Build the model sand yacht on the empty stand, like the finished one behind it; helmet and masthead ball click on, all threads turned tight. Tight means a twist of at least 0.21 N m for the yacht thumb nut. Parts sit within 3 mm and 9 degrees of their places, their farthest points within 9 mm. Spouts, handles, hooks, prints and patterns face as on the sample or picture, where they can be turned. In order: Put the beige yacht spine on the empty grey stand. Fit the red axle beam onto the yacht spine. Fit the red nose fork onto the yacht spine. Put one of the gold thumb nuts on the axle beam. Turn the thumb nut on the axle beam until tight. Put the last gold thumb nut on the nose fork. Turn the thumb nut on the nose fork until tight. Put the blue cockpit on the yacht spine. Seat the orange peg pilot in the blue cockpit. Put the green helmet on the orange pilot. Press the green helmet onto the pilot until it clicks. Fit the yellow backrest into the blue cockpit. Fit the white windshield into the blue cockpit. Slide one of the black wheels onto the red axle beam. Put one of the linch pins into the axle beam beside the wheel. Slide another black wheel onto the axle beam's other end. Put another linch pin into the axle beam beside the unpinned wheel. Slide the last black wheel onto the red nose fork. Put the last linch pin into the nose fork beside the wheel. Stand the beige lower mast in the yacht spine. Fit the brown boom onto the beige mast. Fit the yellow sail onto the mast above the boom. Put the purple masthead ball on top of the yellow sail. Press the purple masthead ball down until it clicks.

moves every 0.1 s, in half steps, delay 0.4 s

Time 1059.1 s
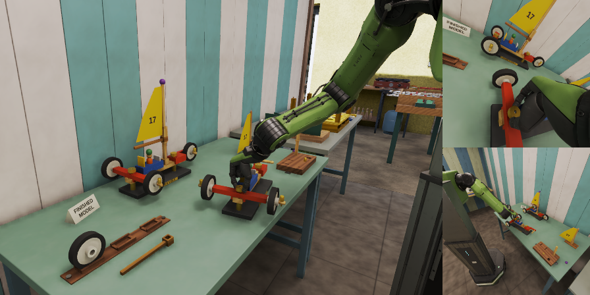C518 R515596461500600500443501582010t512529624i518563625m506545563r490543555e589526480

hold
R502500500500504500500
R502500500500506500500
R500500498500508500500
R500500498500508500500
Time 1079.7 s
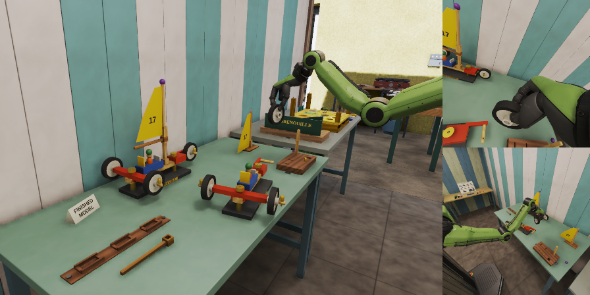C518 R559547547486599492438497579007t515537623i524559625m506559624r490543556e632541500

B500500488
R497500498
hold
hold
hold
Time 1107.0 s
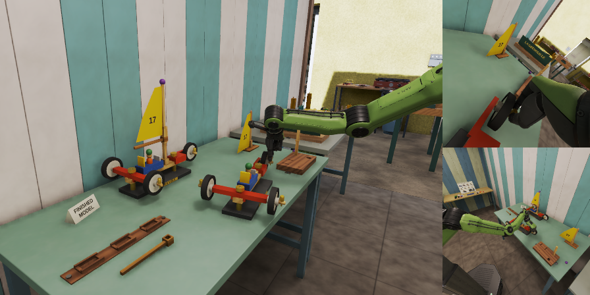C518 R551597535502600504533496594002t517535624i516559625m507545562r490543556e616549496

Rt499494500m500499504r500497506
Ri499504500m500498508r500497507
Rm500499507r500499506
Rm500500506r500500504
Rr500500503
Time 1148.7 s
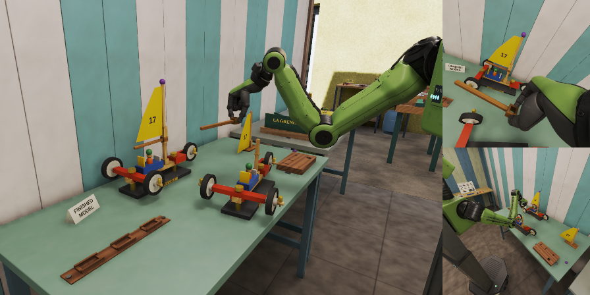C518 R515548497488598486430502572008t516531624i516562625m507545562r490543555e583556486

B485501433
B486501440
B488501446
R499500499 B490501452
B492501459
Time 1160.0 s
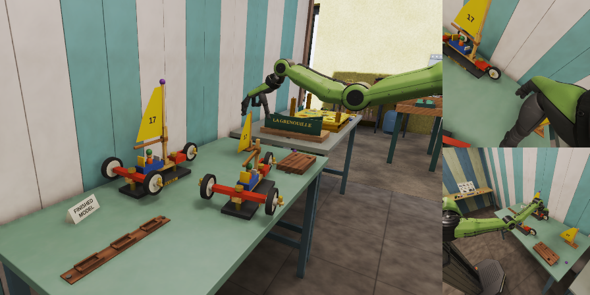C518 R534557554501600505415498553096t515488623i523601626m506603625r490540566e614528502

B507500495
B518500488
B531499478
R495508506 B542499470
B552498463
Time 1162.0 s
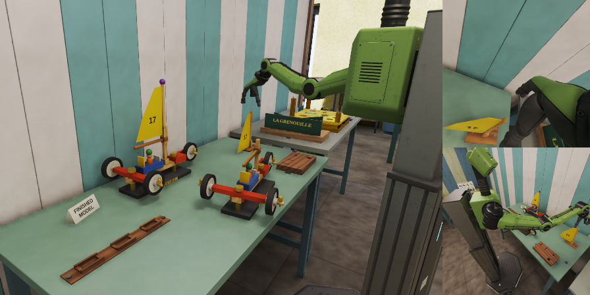C518 R537557635503600504436499577096t515488623i524605625m506606625r490540566e597529560

hold
hold
hold
hold
R501500503t500509502i500495501m500496500 B500500500
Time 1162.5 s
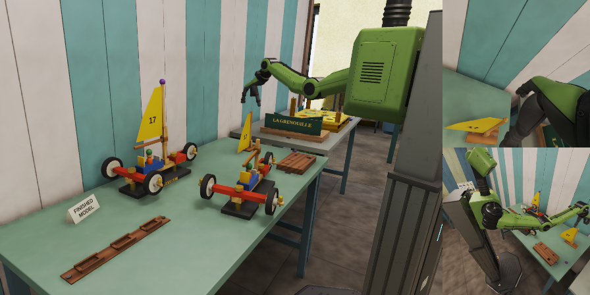C518 R537557634503600504436499577096t515488623i524605625m506606625r490540566e597529560

R506498502t500516502i500487501m500488500
Rt500515501m500488500
R502500501500500500500t500510500m500488500
Rt500509499i500493499m500488500
Rt500511500i500490500m500488500
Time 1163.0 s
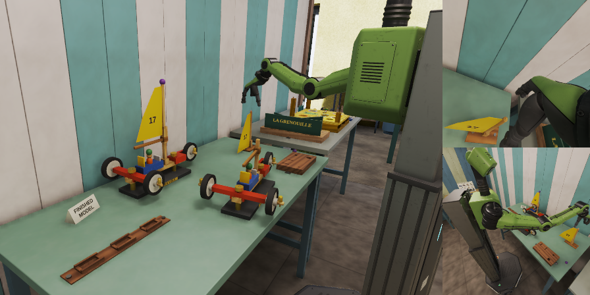C518 R537556635503600504437499577095t515492624i524601626m506604625r490540566e597528560

Rt500512500i500489500m500488500
Rt500511500i500489500m500488500
Rt500504500m500497500
Rt500503499i500497499m500497499
Rt500501500i500496500m500496500
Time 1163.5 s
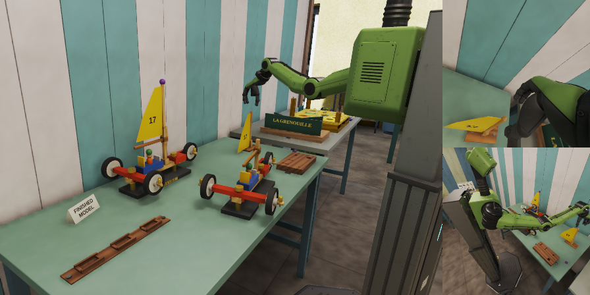C518 R538556635503600504437499577057t515512625i524584626m506583625r490540566e597529560

Rt500500499i500499500m500499500
Rt501508499i500495500m500496499r500500499
Rt500502500i500498500m500498500r500500501
R500508500t500505499i500497499m500496499r500500499
R501526498t500498501i500499500m500500501r500500501
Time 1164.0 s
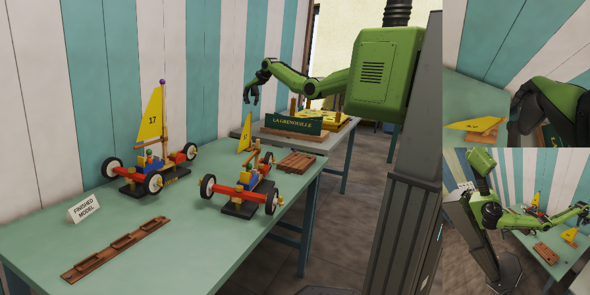C518 R538556635503600504437498577040t515520624i524575625m506575625r490540566e597529560

R501544498i500500501
R500556500i500501501
R500556500t500499500
R501546498
R501528498
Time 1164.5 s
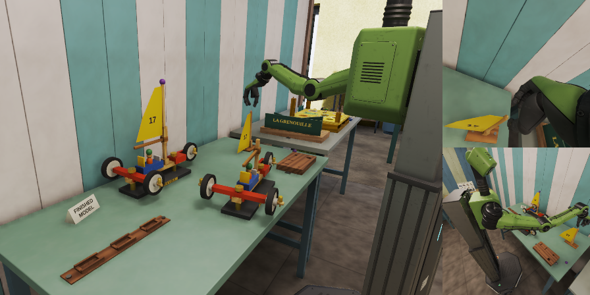C518 R538560635503600504437498577033t515523624i524571625m506571625r490540566e597530560

R500512500500500500500
hold
hold
hold
hold
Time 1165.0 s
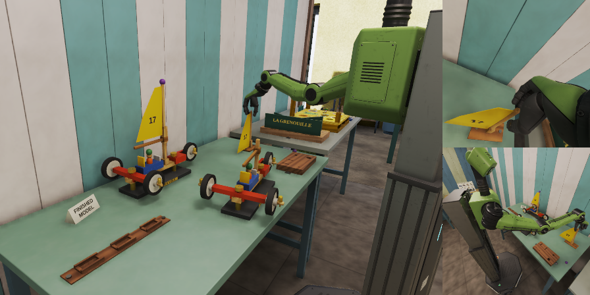C518 R538571635503600504437499577035t515522624i524572626m506572626r490540566e598534558

R500498500t500508500i500493500m500494500
Rt500510500
R500498500t500504500i500493499m500494499
Rt500504500i500495500m500494500
Rt500501499i500497499m500498499
Rt500507498i500496499m500497499r500500498
Rt499500500i500498500m500499500r500500499
Rt500505499i500497499m500496499r500500499
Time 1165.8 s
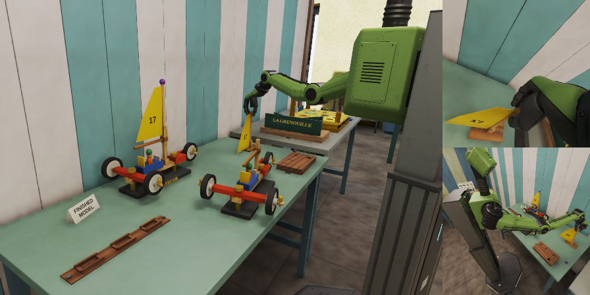C518 R538571635503600504437499577021t515529624i524565626m506566625r490540566e598534558

Rt501510497i499494498m500494498r500500497
Rt500499500i500501500m501500500r500500501
Rt500501500i500499500m500500501r500501500
Rt501506498i499495499m500498499r500501498
Rt501512496i499493498m499494498r500500497
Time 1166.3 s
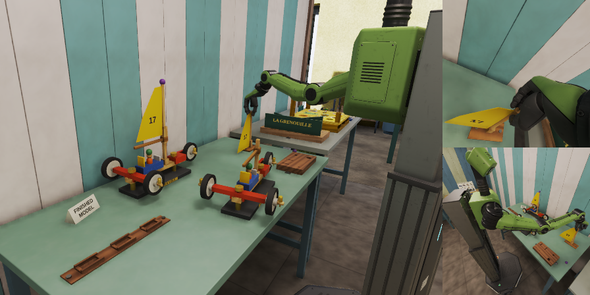C518 R538571635503600504437499577013t515533623i524560625m506561625r490540565e598534558

Rt501506498i499496499m500497499r500500497
Rr500500497
Rt501505499i499495499
Rr500501497
Rr500501497
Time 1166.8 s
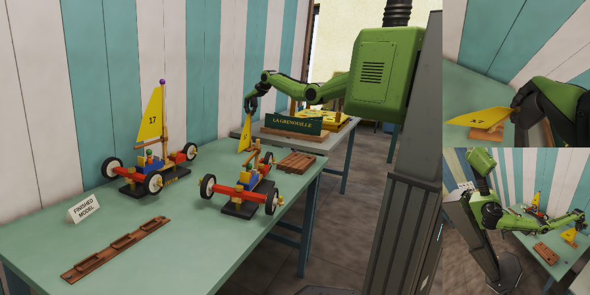C518 R538571635503600504437499577005t515538622i523557624m506557623r490541562e598534558

Rt501507498m500498499
R500494500i499495498r500501498
R500484500
R500472500i499494498m500498500
R500470500
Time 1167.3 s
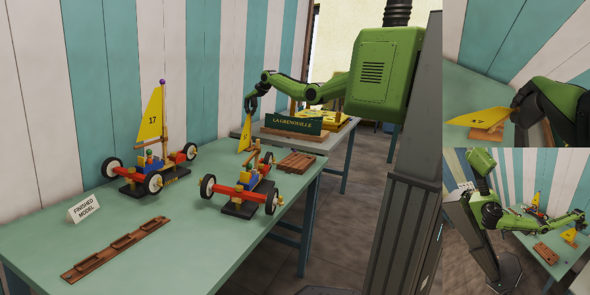C518 R538571635503600504437499577005t515538623i523557625m506557624r490542558e598534558

R500470500
R500470500
R502468501
R502468501
R507458504500502500500
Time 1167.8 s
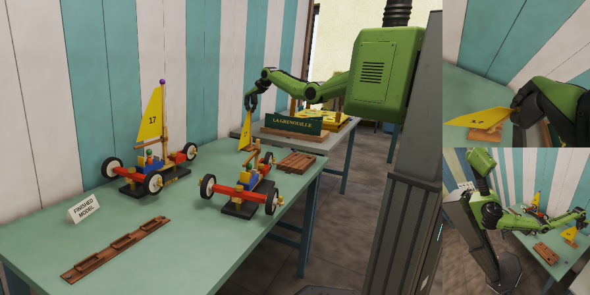C518 R538566635503600504437499577004t515538623i523557625m506557624r490543556e598533559

R515444507500506500500
R528426511499508502500
R542412514499512502500
R552404515497516501500
R558404511497516501500
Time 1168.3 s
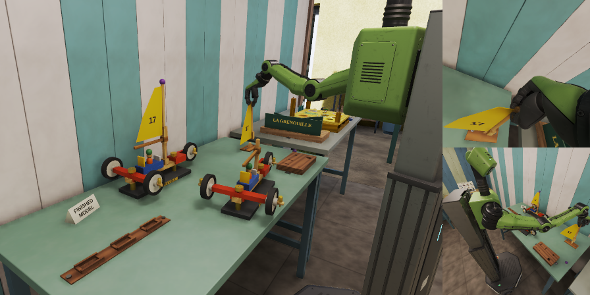C518 R539558635503600504437499578004t515538623i523557625m506556624r490543556e597529560

R563404508497518501500
R568406504499518504500
R568414499499518504500
R563424496497518503500
R552438494497514503500t501509498i499493498m500497499
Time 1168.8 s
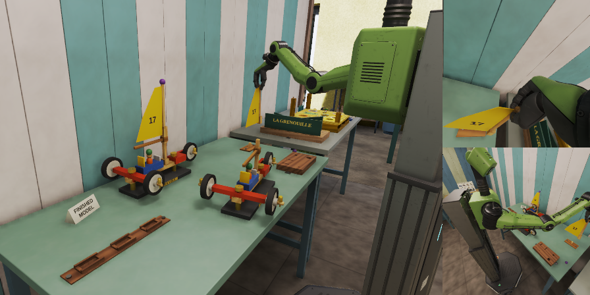C518 R550535638502600503446498584004t515538623i523557625m506556624r490543556e601522565

R539456496499510502500t501507498i499494498m500498499
R524476497500506500500
R511490497m500497499
Rt501508498i499494498
hold
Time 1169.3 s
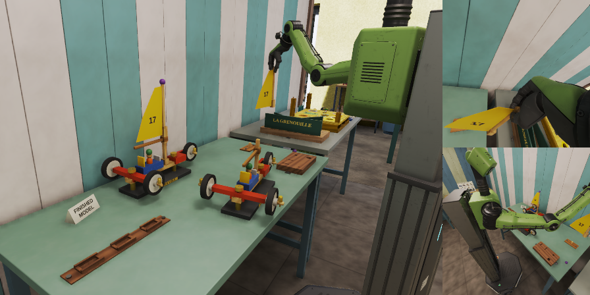C518 R565515638499600501460498591004t515538623i523557625m506556624r490543556e606515571

hold
B498500498
B491500493
B482500484
B471501474
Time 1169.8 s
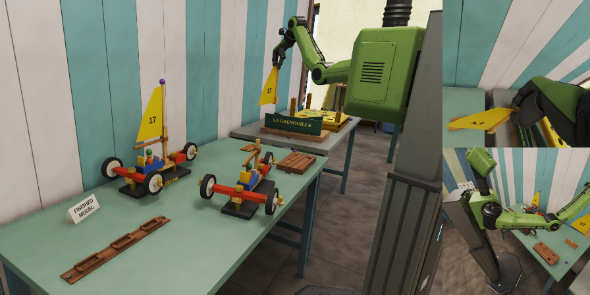C518 R569510637499600501463498593004t515538623i524556625m506556624r490543556e607514571

R508494496 B462501465
B454502460
B447502454
B441503449
R501496496 B436503445
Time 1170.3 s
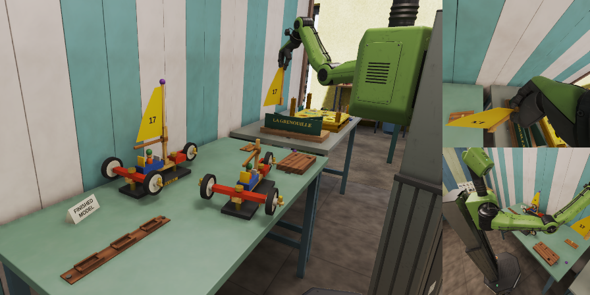C518 R580511634499600501467499594004t515538624i524557625m506556624r490543556e616514566

R503496494500502502500 B432504442
B430504441
R498498498500500500500 B429504440
R498498498 B430504442
B432504443
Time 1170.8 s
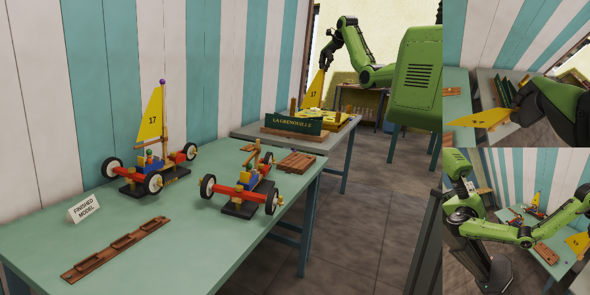C518 R628511615499600501484499599004t515538624i524557625m506556624r490543556e652514542

B436503446
B442503451
B447503455
R496502503 B455502462
B463502470
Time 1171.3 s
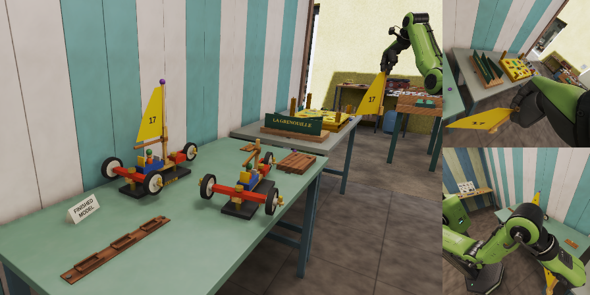C518 R683510578499600502506499600004t515538624i524557625m506556624r490543556e690514502

B472501478
B481501485
R495502506
B498501501
B500501510
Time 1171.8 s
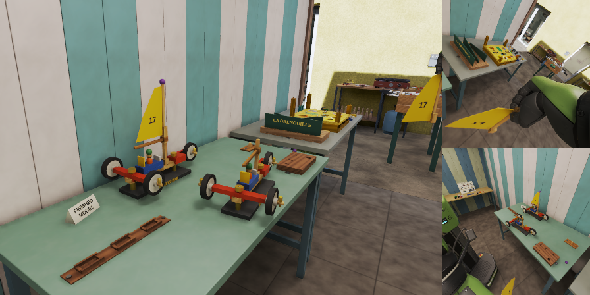C518 R716510544499600502522498598004t515538624i524557625m506556624r490543556e711514469

R501502502 B500501520
R499498498t502508497i499493498 B500501530
B500501539
R496500501 B500501548
B500501556
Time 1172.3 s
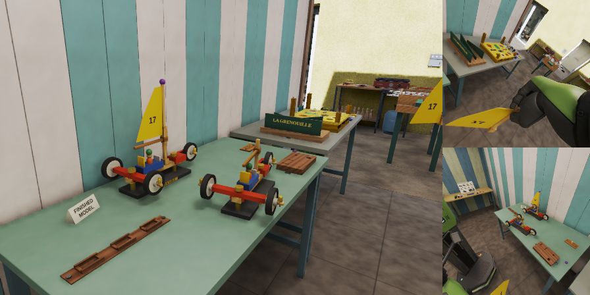C518 R718511539499600502523499597004t515538624i524557625m506556624r490543556e712514463

B500501563
R498500498 B500501569
B500501574
R496500500500498500500 B499501578
B499501581
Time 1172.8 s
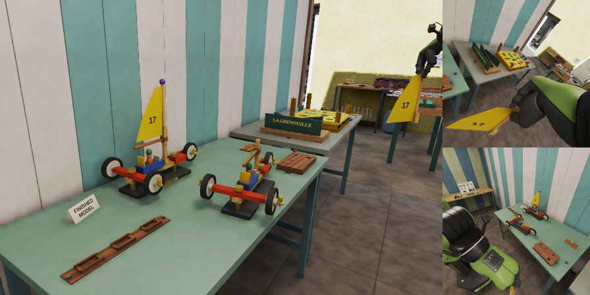C518 R690510547499600502508499600003t516538623i524556625m506556624r490543556e696514470

B500501584
B500501584
B499501583
B499501581
B499501579
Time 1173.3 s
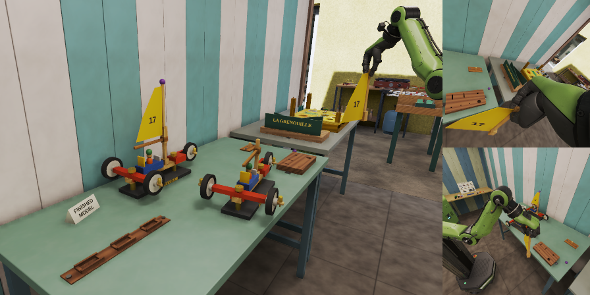C518 R638511548499600501480499598003t516538623i524556625m506556624r490543556e664514476

B499501575
B499501570
B499501564
B499501558
R503498499 B499501550
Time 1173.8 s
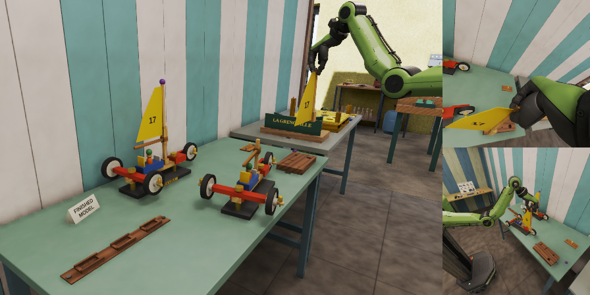C518 R588511536499600501454499589003t516538623i524556625m506556624r490543556e629514473

B500501542
B500501533
B499501523
R501500501 B499501513
R504498501500502500500
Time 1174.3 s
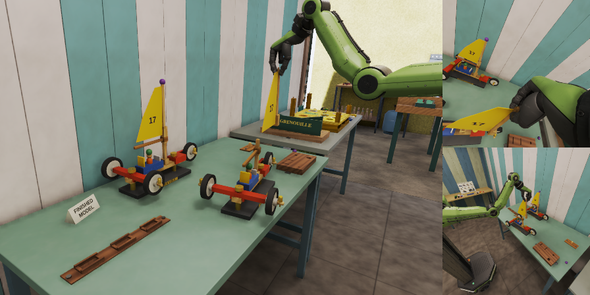C518 R545510512499600501433499574003t516538623i524556625m506556624r490543556e604514464

hold
R499500501500500500500
hold
hold
R494514489499502501500 B500500500
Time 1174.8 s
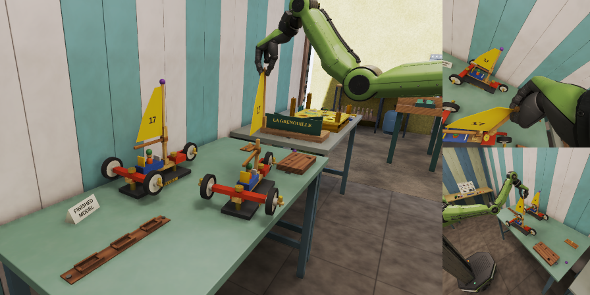C518 R534510503498600500428499569003t516538623i524556625m506556624r490543556e597514459

R488530481497504503500
R487536479496504504500
R491530483
R495518490
Ri498493497m500498499
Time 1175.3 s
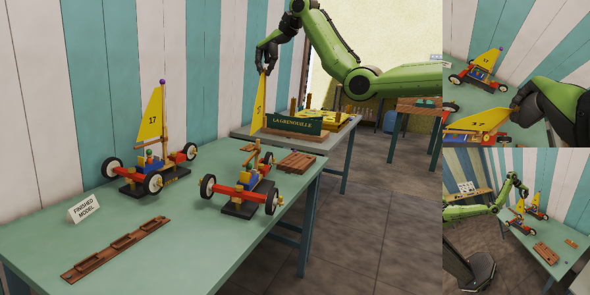C518 R534511503498600500428498569003t516538623i524556625m506556624r490543556e597515459

hold
hold
hold
R501506496501500501500
R501510496503500503500
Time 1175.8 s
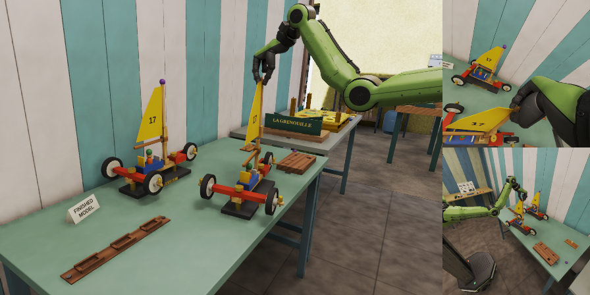C518 R532518499496600498429498571003t516538623i524556625m506556624r490543556e597521457

R501510496
hold
hold
hold
hold
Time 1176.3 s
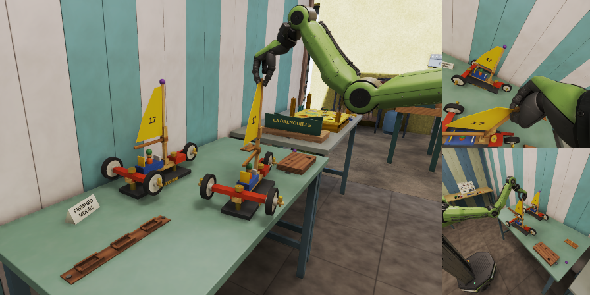C518 R532519499495600499429497571003t516538623i524556625m506556624r490543556e597523457

R497500500
R497502500499498499500
R500506500
R500510500500500500500
R500512500
R500512500
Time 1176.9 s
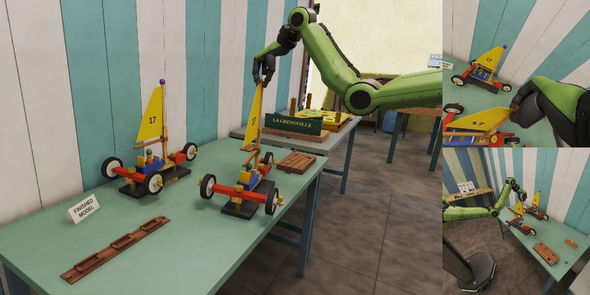C518 R532520499495600499429497571003t516538623i524556625m506556624r490543556e597523456

R500514500t503509497i498493497
R500514500t503511497i498492497m500497499
R500516500t503512496i498491497
R500518500t502513495i498491496m499496498
R500518500t502513495i497489496m499495498
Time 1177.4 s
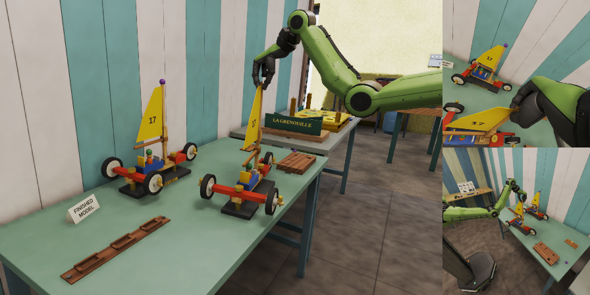C518 R532522499495600500429497570003t516538623i524555625m506556624r490543556e598524456

R499518501499500499500
R497520500
R500520500
R500520500
R500518500
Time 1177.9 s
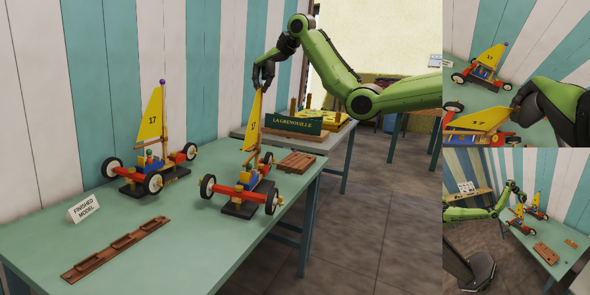C518 R532524499495600500429496571002t516539623i524555625m506556624r490543556e598526456

R499518501
R497516500
hold
R500510500
hold
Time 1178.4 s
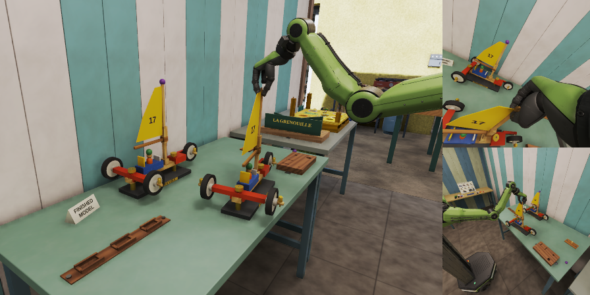C518 R532527499495600500429497571002t515539623i523555625m505556624r490543556e599528456

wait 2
R499510499501498499500
R499512499
R499514499
R499516499
R499518499
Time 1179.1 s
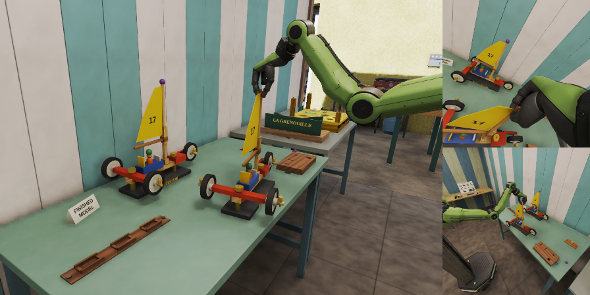C518 R532528499495600500429497571002t515539623i523555625m505556624r490543556e599529455

hold
hold
hold
R502508504
R505498510500502500500
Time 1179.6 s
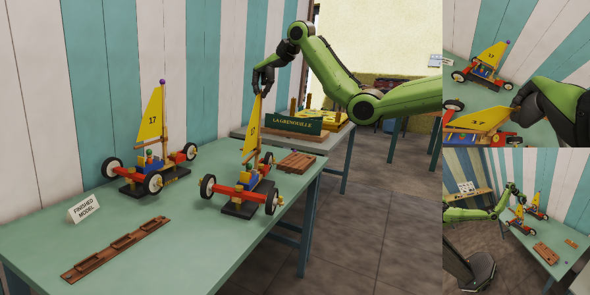C518 R532528498495600501429495570001t516539623i523555625m505556624r490543556e600530455

R503498508
hold
Rt501507498i498492497m501498499
hold
Rt501505499i499494498
Rt500502499i500498499m500499500
Rt500500499i500501500m499501500
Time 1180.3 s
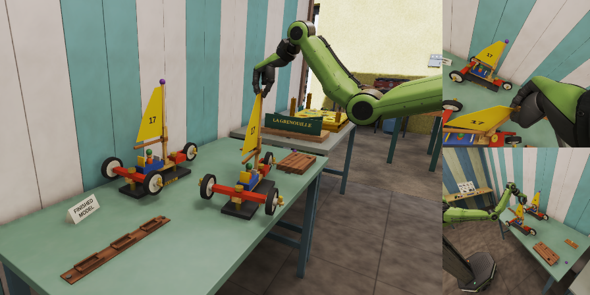C518 R532528500495600501429495571002t516539623i523555625m505556624r490543556e600530456

Rt500499500i499502500m499502500
Rt500497500i500503500m500504500
Rt500496500i500504500m500505500
Rt500491501i500511500m500510501r500498504
Ri500509500m501508501r500499505
Rt500494501r500499505
Ri500501500r500499506
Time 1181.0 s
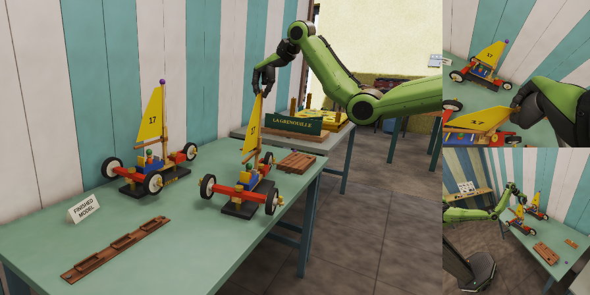C518 R532528500495600501429495571008t515536623i524558625m505559624r490543556e600530456

Rt500498500
hold
hold
Rr500500501
hold
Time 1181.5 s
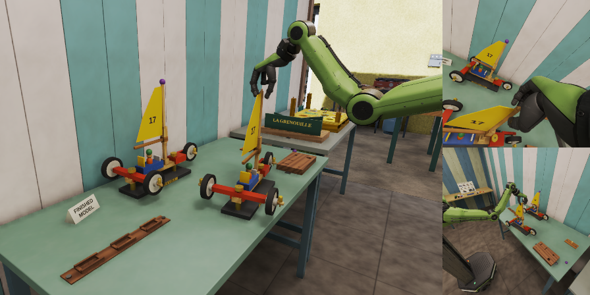C518 R532528500495600501429495571026t515527624i524568625m506568625r490540564e600530456

R500496500
R500484500
R500470500
R501452501
R506442505
R518452519498502496500
R527472533498506493500
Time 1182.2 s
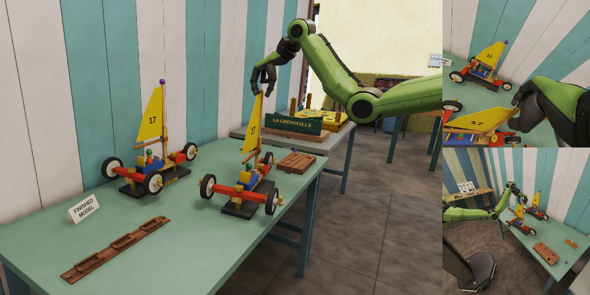C518 R532526500495600501429495571026t515526624i524567625m506568625r490540566e600529456

R528486534498506493500
R522494526498504496500
R512500514
R504500504
R501500499500500500500
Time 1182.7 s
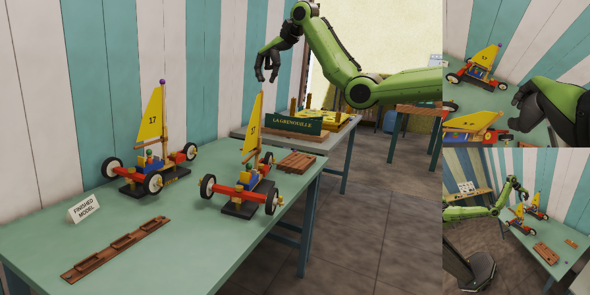C518 R536515504498600500431498572026t515526624i524567625m506568625r490540566e598519459

hold
R500500500
B505500495
B514500485
B525499473
R497504506 B534499462
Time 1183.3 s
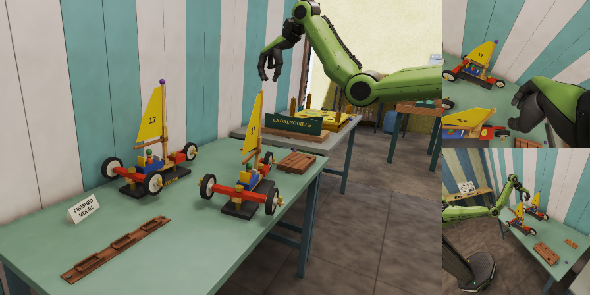C518 R539515507500600500432500573026t515526624i524567625m506568625r490540566e600518461

R499504507 B543498453
B551497445
B558497439
B563496434
R499502502 B567495429
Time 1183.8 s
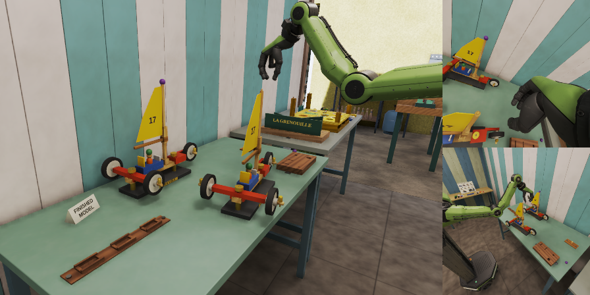C518 R541515518500600500437500578026t515526624i524567625m506568625r490540566e598518469

R503502504 B570495426
B571495428
B569495428
R500500500500500500500 B567495429
R502498499 B563495434
